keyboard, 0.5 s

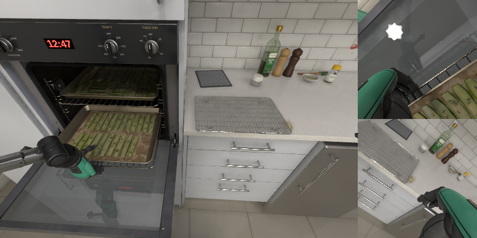R 483 326 245, 0 100 0, 6 0 100, 96, tips 15 -12 123, 21 104 125, 4 106 125, -13 107 122, -28 104 102. L -333 542 377, 6 53 85, 3 -85 53, 47, tips 11 -3 124, 20 -65 124, 4 -65 125, -12 -65 122, -28 -80 110. Camera 1427, 0 67 74, 100 0 0

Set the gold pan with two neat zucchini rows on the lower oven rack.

L> w3 z2 index 1 -4 3 middle 0 -4 2 ring -1 -4 -1
